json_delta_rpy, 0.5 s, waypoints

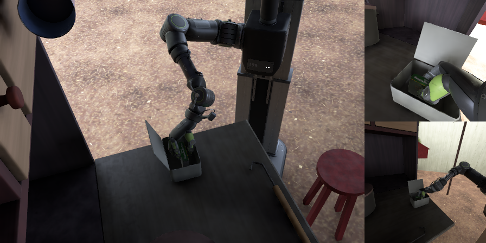R 593 -173 952, 37 26 -89, 56 -83 -1, 25, tips 16 28 113, 24 69 114, 6 70 114, -11 69 112, -28 68 100. Camera 1245 135 1877, -63 -29 -72, -35 94 -7

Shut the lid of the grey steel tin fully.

{"arm": {"position": {"x": 0.6, "y": -0.1, "z": 0.4}, "grip": 0.42, "thumb": {"thumb_x": 0.0, "thumb_y": -4.2, "thumb_z": 0.2}, "index": {"index_x": 1.0, "index_y": 7.6, "index_z": 0.4}, "middle": {"middle_x": 0.0, "middle_y": 6.0, "middle_z": 0.0}, "ring": {"ring_x": 0.0, "ring_y": 8.0, "ring_z": 0.0}, "little": {"little_x": 0.5, "little_y": 9.6, "little_z": -1.3}}}
